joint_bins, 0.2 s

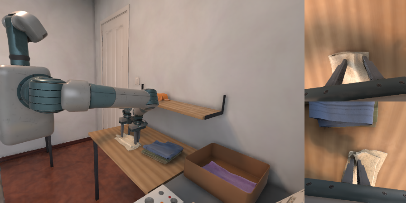R joints 86 17 -115 75 92 -56 -19, 693 -74 23, 7 10 -99, -97 22 -4, 11. L joints 79 10 -104 54 88 -75 -56, 733 99 21, -2 8 -100, 98 -22 -4, 58. Torso joints 682. Base. Camera -112 -821 564, 78 59 -19, 61 -79 4

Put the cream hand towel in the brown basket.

128 128 128 128 128 128 128 17 127 127 128 126 129 127 126 109 128 128 128 128
